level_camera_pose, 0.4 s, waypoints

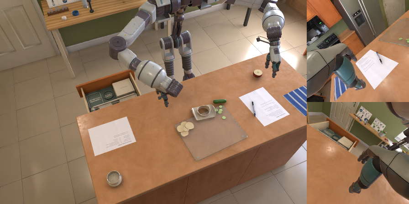R -2 1400 1097, -2 100 2, -41 -3 91, 101, tips 21 -3 154, 29 119 155, 6 119 154. L 736 1305 1234, 2 99 -17, -12 17 98, 58, tips 21 -5 153, 21 -111 154, 8 -54 93. Base. Camera 1681, -4 79 61, 100 5 0
R499850524498600502459497591101t500500500i500500500m500500500 L684826558502599483488517598058t500500500i500500500m500500500 B500500500

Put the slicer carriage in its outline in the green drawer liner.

R517850518498600501421498561101t500499500i500499500 L684826558501598483489517598058
